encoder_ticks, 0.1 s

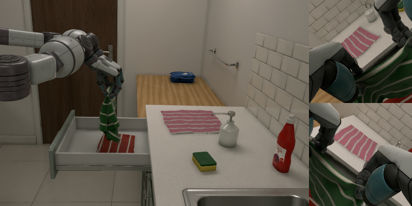R joints 102 44 -83 113 50 -80 72, 732 -100 1086, 3 0 -100, 100 -2 3, 0, tips 22 49 151, 29 69 154, 6 70 153. L joints 96 40 -77 106 53 -70 49, 759 49 1072, 4 -1 -100, -95 32 -4, 0, tips 22 -50 151, 30 -70 153, 6 -71 153. Torso joints 509. Base. Camera 635 -1399 1503, 22 92 -33, 97 -22 5
3208,2547,1102,3332,2612,1135,2866,0,22,49,151,29,69,154,6,70,153,3140,2502,1173,3257,2648,1251,2608,0,22,-50,151,30,-70,153,6,-71,153,509,0,0,2048

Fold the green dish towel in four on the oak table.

3208,2547,1102,3332,2612,1134,2866,0,23,56,149,29,63,152,6,68,153,3140,2502,1173,3257,2648,1251,2608,0,22,-54,150,30,-67,152,6,-71,153,509,0,0,2048
